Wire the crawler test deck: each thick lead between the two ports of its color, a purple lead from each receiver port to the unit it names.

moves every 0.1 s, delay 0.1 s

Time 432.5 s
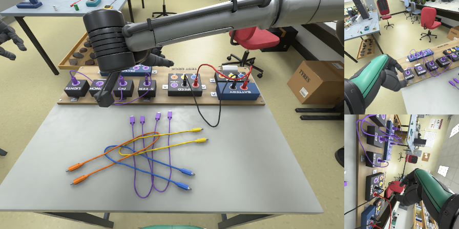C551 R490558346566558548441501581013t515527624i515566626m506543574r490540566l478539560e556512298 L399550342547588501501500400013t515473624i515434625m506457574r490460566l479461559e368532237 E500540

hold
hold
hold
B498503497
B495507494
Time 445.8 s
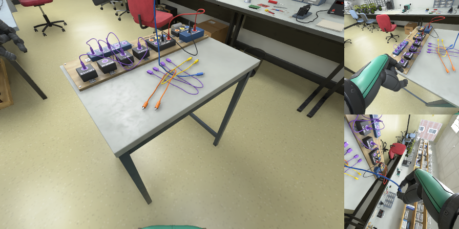C551 R489517373569546555438499578001t514535623i516558625m507545563r490543557l478542551e549500293 L399550342547588501501500400013t515473624i515434625m506457574r490460566l479461559e368532237 E500540

R493475501502492497500
R496483500502494498500
R498492500
hold
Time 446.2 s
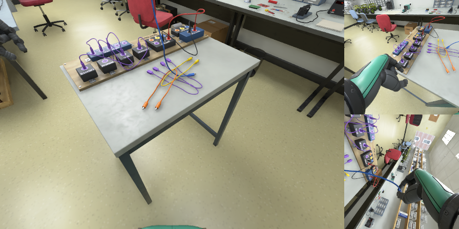C551 R486507374564541564429500571001t514535624i516558625m507545563r490543556l478542551e549498292 L399550342547588501501500400013t515473624i515434625m506457574r490460566l479461559e368533237 E500540

hold
hold
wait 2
R501500499
Re501497498
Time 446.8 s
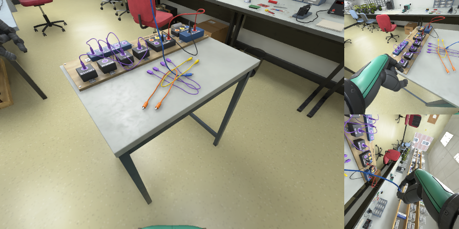C551 R486506374564541565429500570001t514535624i516558625m507545563r490543556l478542551e549497292 L399550342547588501501500400013t515473624i515434625m506457574r490460566l479461559e368532237 E500540

hold
hold
hold
hold
R496496499501498499500
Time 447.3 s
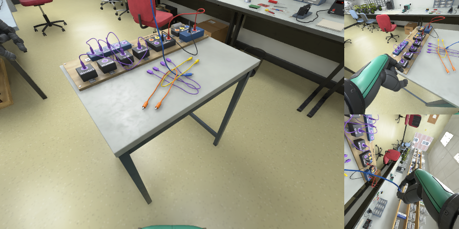C551 R486506373564541565429500570001t514535624i516558625m507545563r490543556l478542551e550496291 L399550342547588501501500400013t515473624i515434625m506457574r490460566l479461559e368532237 E500540

R491491497501496499500
R484484495502494498500
R480480495503493497500
R478477494504491497500
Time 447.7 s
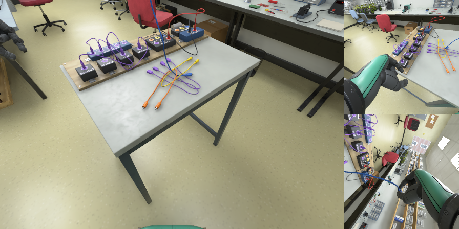C551 R482502372561538570425500566001t514535624i516558625m507545563r490543556l478542551e548496290 L399550342547588501501500400013t515473624i515434625m506457574r490460566l479461559e368532237 E500540

R479475494504490497500
R481475494504489497500
R483476494503489498500
R489481496503491498500
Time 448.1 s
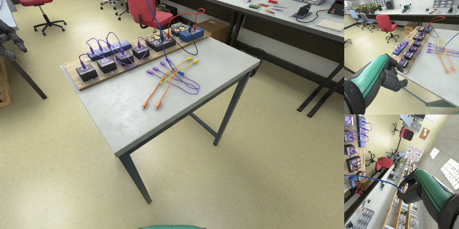C551 R474493371553533578417500557001t514535624i516558625m507545563r490543556l478542551e545494289 L399550342547588501501500400013t515473624i515434625m506457574r490460566l479461559e368532237 E500540

R493486497502493499500
R497493498
hold
hold
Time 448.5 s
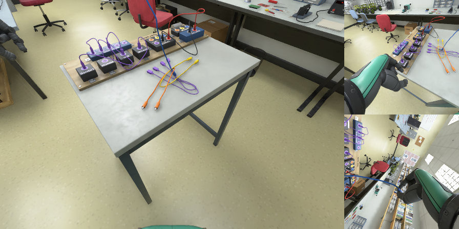C551 R470488370546530584412500548001t514535624i516558625m507545563r490543556l478542551e545493288 L399550342547588501501500400013t515473624i515434625m506457574r490460566l479461559e368532237 E500540

hold
R500499500
R500497502501499500500e500497498
R500492504501498499500
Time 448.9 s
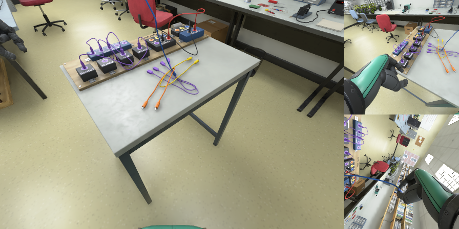C551 R470487370546530584412500548001t514535624i516558625m507545563r490543556l478542551e545493288 L399550342547588501501500400013t515473624i515434625m506457574r490460566l479461559e368532237 E500540

R502485508501496499500
R503478512502494499500
R505474514502493499500
R506471514503492499500t501507498
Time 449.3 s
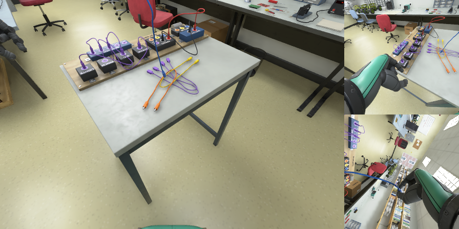C551 R470481374541527587410500543001t514535624i516558625m507545563r490543556l478542551e545492287 L399550342547588501501500400013t515473624i515434625m506457574r490460566l479461559e368532237 E500540

R507471513503492499500
R508471512503493499500t501509497i501492498
R508475510502493499500t501510497i501491497
R506480507502494500500t501511496i501489496
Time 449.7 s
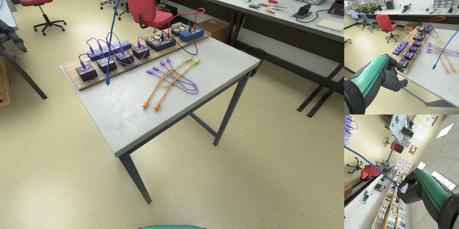C551 R472469379532524592406500533000t514536623i516558625m507545563r490543556l478542551e545491287 L399550342547588501501500400013t515473624i515434625m506457574r490460566l479461559e368532237 E500540

R504487504t501506498i501494498m500500499
R502494502501499500500t501505499i501495499
Rm499500500
Rm500500501
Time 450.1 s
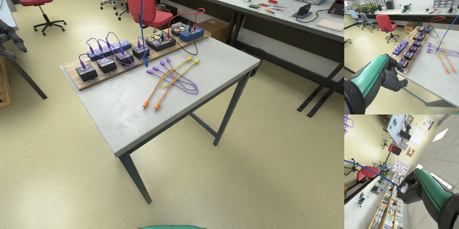C551 R474465381528522593404500529001t514536623i516558625m507545562r490543556l478542551e544491287 L399550342547588501501500400013t515473624i515434625m506457574r490460566l479461559e368532237 E500540

Rt501506498i501493498
hold
hold
hold
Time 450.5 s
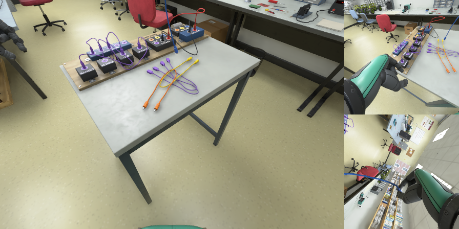C551 R474465381528522593404500529000t514536623i516558625m507545563r490543556l478542551e544491287 L399550342547588501501500400013t515473624i515434625m506457574r490460566l479461559e368532237 E500540

hold
hold
hold
hold
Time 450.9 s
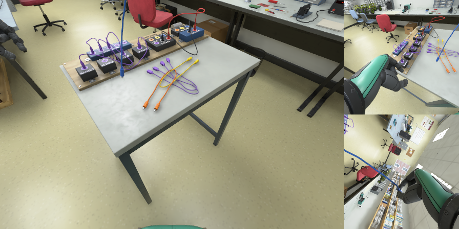C551 R474465381528522593404500529000t514536623i516558625m507545563r490543556l478542551e544491287 L399550342547588501501500400013t515473624i515434625m506457574r490460566l479461559e368532237 E500540

hold
hold
hold
hold
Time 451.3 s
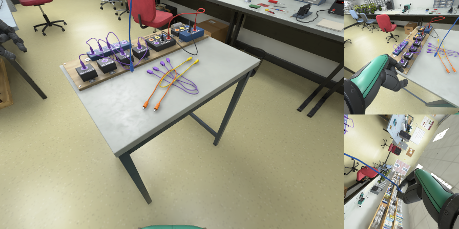C551 R474465381528522593404500529000t514536623i516558625m507545563r490543556l478542551e544491287 L399550342547588501501500400013t515473624i515434625m506457574r490460566l479461559e368532237 E500540

hold
hold
hold
hold
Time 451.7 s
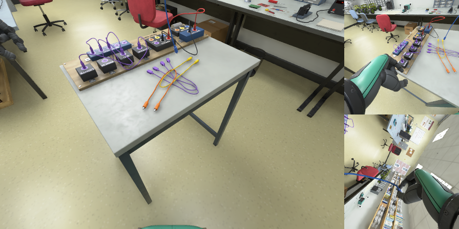C551 R474465381528522593404500529000t514536623i516558625m507545563r490543556l478542551e544491287 L399550342547588501501500400013t515473624i515434625m506457574r490460566l479461559e368532237 E500540

hold
hold
hold
hold
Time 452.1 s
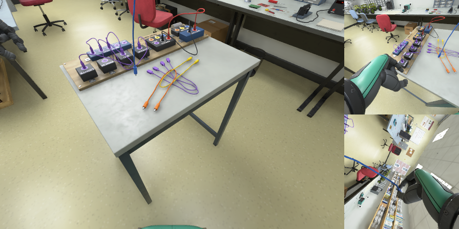C551 R474465381528522593404500529000t514536623i516558625m507545563r490543556l478542551e544491287 L399550342547588501501500400013t515473624i515434625m506457574r490460566l479461559e368532237 E500540

hold
hold
hold
hold
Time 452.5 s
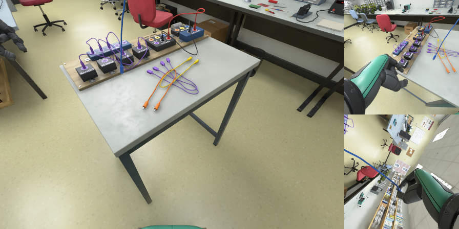C551 R474465381528522593404500529000t514536623i516558625m507545563r490543556l478542551e544491287 L399550342547588501501500400013t515473624i515434625m506457574r490460566l479461559e368532237 E500540

hold
hold
hold
hold
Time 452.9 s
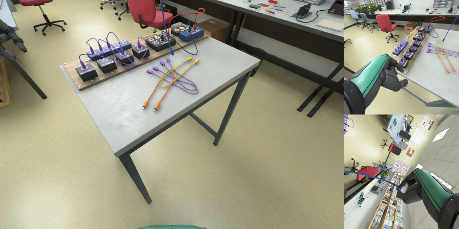C551 R474465381528522593404500529000t514536623i516558625m507545563r490543556l478542551e544491287 L399550342547588501501500400013t515473624i515434625m506457574r490460566l479461559e368532237 E500540

hold
hold
hold
hold
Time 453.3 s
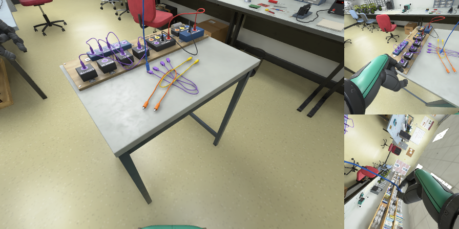C551 R474465381528522593404500529000t514536623i516558625m507545563r490543556l478542551e544491287 L399550342547588501501500400013t515473624i515434625m506457574r490460566l479461559e368532237 E500540

hold
hold
hold
Rt502507499
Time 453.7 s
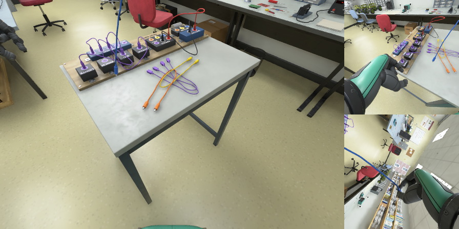C551 R474465381528522593404500529000t514536623i516558625m507545563r490543556l478542551e544491287 L399550342547588501501500400013t515473624i515434625m506457574r490460566l479461559e368532237 E500540

hold
hold
hold
hold
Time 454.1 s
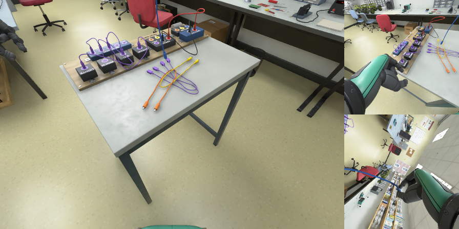C551 R474465381528522593404500529000t515536624i516558625m507545563r490543556l478542551e544491287 L399550342547588501501500400013t515473624i515434625m506457574r490460566l479461559e368532237 E500540

hold
R494501497
R488503494
R482505492
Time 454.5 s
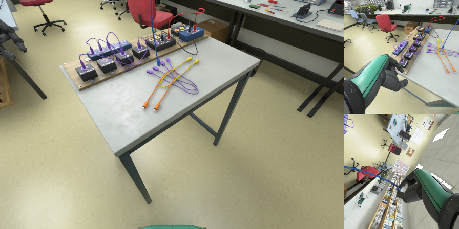C551 R472465380528522593404500529000t515536624i516558625m507545563r490543556l478542551e544491287 L399550342547588501501500400013t515473624i515434625m506457574r490460566l479461559e368532237 E500540

R480505491e490497496
R479506491
R480507490
R481510491
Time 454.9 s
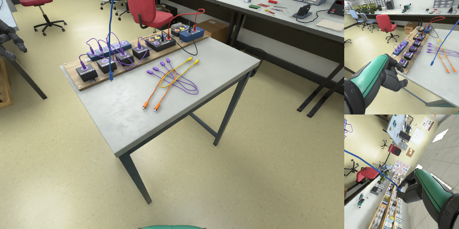C551 R464468377528522593404500529000t515536624i516558625m507545563r490543556l478542551e540491286 L399550342547588501501500400013t515473624i515434625m506457574r490460566l479461559e368532237 E500540

R482512492
R484515494
R486516494
R488518494499499500500
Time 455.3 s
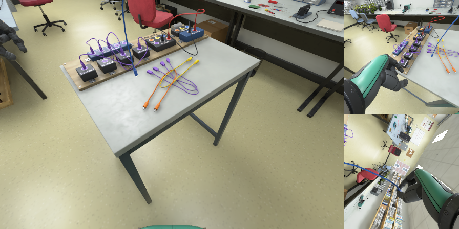C551 R458473374528522593404500529000t515536624i516558625m507545563r490543556l478542551e537492286 L399550342547588501501500400013t515473624i515434625m506457574r490460566l479461559e368532237 E500540

R490519495
R493518497
R496514498
R498508499
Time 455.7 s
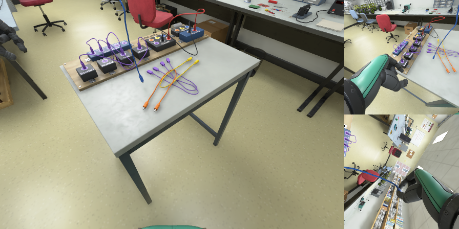C551 R454481372528523593404500528000t515536624i516558625m507545563r490543556l478542551e537494287 L399550342547588501501500400013t515473624i515434625m506457574r490460566l479461559e368532237 E500540

hold
hold
hold
hold
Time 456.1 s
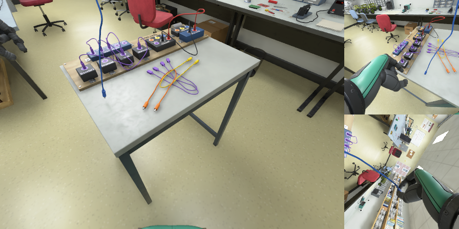C551 R453482372528523593404500528000t515536624i516558625m507545563r490543556l478542551e537494288 L399550342547588501501500400013t515473624i515434625m506457574r490460566l479461559e368532237 E500540

hold
hold
hold
hold
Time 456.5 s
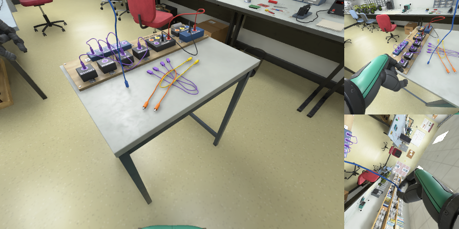C551 R453482372528523593404500528000t515536624i516558625m507545563r490543556l478542551e537494288 L399550342547588501501500400013t515473624i515434625m506457574r490460566l479461559e368532237 E500540

hold
hold
hold
hold
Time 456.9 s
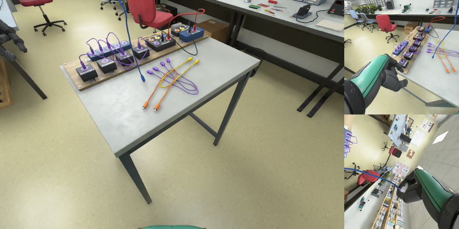C551 R453482372528523593404500528000t515536624i516558625m507545563r490543556l478542551e537494288 L399550342547588501501500400013t515473624i515434625m506457574r490460566l479461559e368532237 E500540

Rt500507498
hold
hold
hold
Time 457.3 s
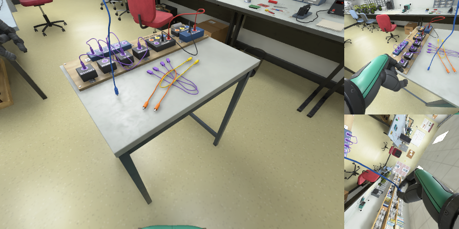C551 R453482372528523593404500528000t514536624i516558625m507545563r490543556l478542551e537494288 L399550342547588501501500400013t515473624i515434625m506457574r490460566l479461559e368532237 E500540

hold
hold
hold
hold
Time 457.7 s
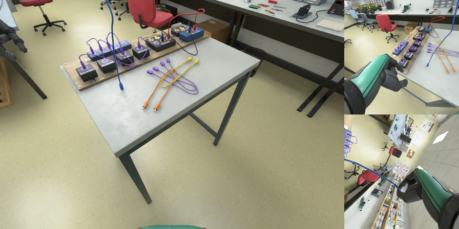C551 R453482372528523593404500528000t514536624i516558625m507545563r490543556l478542551e537494288 L399550342547588501501500400013t515473624i515434625m506457574r490460566l479461559e368532237 E500540

hold
hold
hold
hold
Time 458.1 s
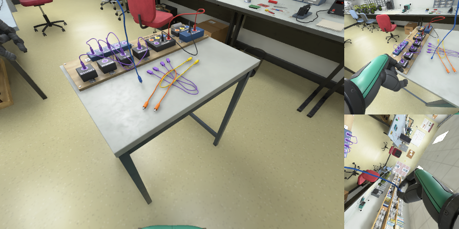C551 R453482372528523593404500528000t514536624i516558625m507545563r490543556l478542551e537494288 L399550342547588501501500400013t515473624i515434625m506457574r490460566l479461559e368532237 E500540

hold
hold
hold
hold
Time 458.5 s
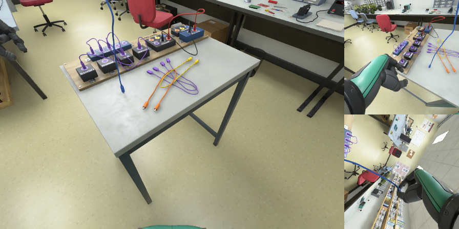C551 R453482372528523593404500528000t514536624i516558625m507545563r490543556l478542551e537494288 L399550342547588501501500400013t515473624i515434625m506457574r490460566l479461559e368532237 E500540

hold
hold
hold
hold
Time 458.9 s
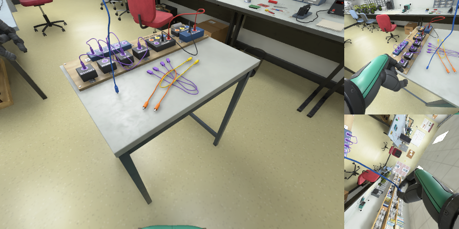C551 R453482372528523593404500528000t514536624i516558625m507545563r490543556l478542551e537494288 L399550342547588501501500400013t515473624i515434625m506457574r490460566l479461559e368532237 E500540

hold
hold
hold
hold
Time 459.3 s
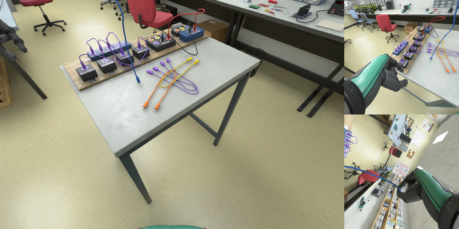C551 R453482372528523593404500528000t514536624i516558625m507545563r490543556l478542551e537494288 L399550342547588501501500400013t515473624i515434625m506457574r490460566l479461559e368532237 E500540

hold
R500502499 L504505502
R500504499 L509510504
R500506500e502498499 L514518506500498499500
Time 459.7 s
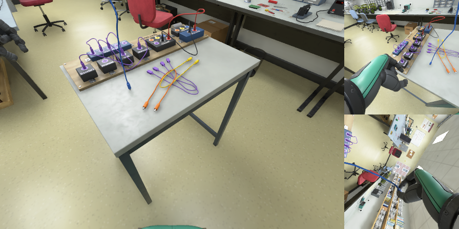C551 R453483372528523593404500528000t514536624i516558625m507545563r490543556l478542551e537494288 L400551343547588501501500400013t515473624i515434625m506457574r490460566l479461559e368533237 E500540

R501506501e502499500 L518523508500496498500
R501506500 L521528510501494498500
R500505499 L522529510501493498500
L522529510501492497500
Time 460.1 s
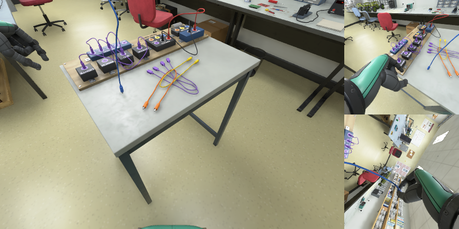C551 R453485372528523593404500528000t514536624i516558625m507545563r490543556l478542551e538494288 L407561346549587504507500400013t515473624i515434625m506457574r490460566l479461559e369534238 E500540

R500501499t502507497 L522530510500492496500
L522530511501492496500
L523530511501492497500
L523530511501492497500
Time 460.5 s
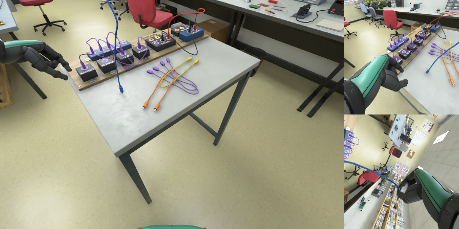C551 R453486372528523593404500528000t514536624i516558625m507545563r490543556l478542551e539494288 L415571350552585509516500401013t515473624i515434625m506457574r490460566l479461559e369536240 E500540

L522529510500492497500
R500500500 L520527509500494498500
L518523508501496499500
L514517507
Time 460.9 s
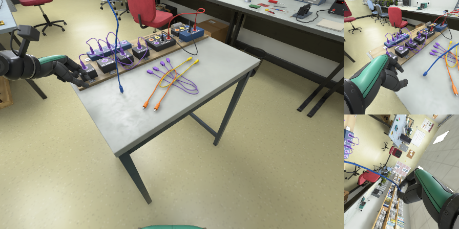C551 R453486372528523593404500528000t515536623i516558625m507545563r490543556l478542551e538494288 L425584355554583515526500404013t515473624i515434625m506457574r490460566l479461559e370540245 E500540

L509512504500499500500
L504506502500499500500
hold
L500499500
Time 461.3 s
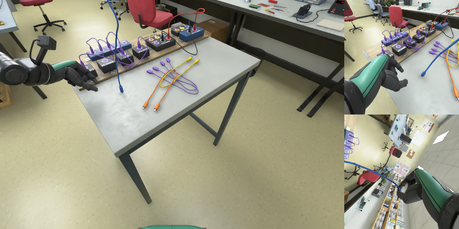C551 R453486372528523593404500528000t515536623i516558625m507545563r490543556l478542551e538494288 L428589356554582516528500404013t515473624i515434625m506457574r490460566l479461559e371542249 E500540

hold
hold
L504501501
L509504501
L514506502501500501500
